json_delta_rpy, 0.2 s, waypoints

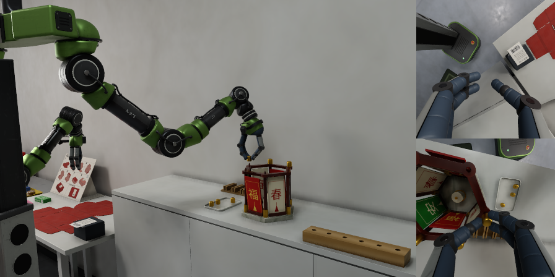R 579 -596 218, 0 11 -99, 5 99 11, 8, tips 0 -13 145, 12 13 147, -12 12 146. L 437 177 160, -9 -2 -100, 87 49 -9, 19, tips 0 19 145, 12 -18 147, -12 -18 146. Base. Camera -868 -1120 509, 89 43 -14, 43 -90 -3

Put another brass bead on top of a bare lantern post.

{"right": {"position": {"x": -0.6, "y": 1.7, "z": -5.3}, "rotation": {"roll": -0.2, "pitch": -0.2, "yaw": -0.2}, "grip": 0.00, "thumb": {"thumb_x": 0.0, "thumb_y": 10.8, "thumb_z": -4.8}, "index": {"index_x": 0.0, "index_y": -9.6, "index_z": -3.7}, "middle": {"middle_x": 0.0, "middle_y": -8.8, "middle_z": -3.7}}, "left": {"position": {"x": -0.1, "y": -0.1, "z": 0.1}, "thumb": {"thumb_x": 0.0, "thumb_y": 0.2, "thumb_z": -0.2}, "index": {"index_x": 0.0, "index_y": -0.1, "index_z": -0.6}, "middle": {"middle_x": 0.0, "middle_y": -0.1, "middle_z": 0.0}}, "base": {"forward": 0.0, "left": -0.1, "turn_left": 0.0}}
